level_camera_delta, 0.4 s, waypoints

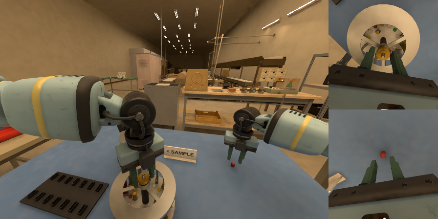R 319 383 387, -1 100 -1, 88 0 -48, 32. L -59 292 226, -1 100 0, 83 1 56, 40. Base. Camera 434, 0 35 94, 100 0 0

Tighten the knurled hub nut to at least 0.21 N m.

R500500500 L500499500500469500460
